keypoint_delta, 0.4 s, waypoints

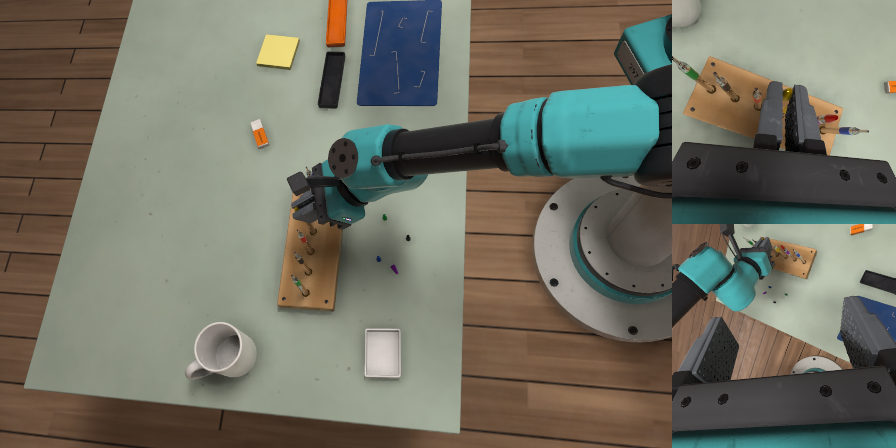R -9 522 611, -53 70 -47, -39 29 87, 94. L -179 833 356, -79 60 -10, -12 0 99, 8. Camera 1783, -14 92 36, 99 15 0

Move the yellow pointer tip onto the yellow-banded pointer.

R500500500 L501510512502499492500499507
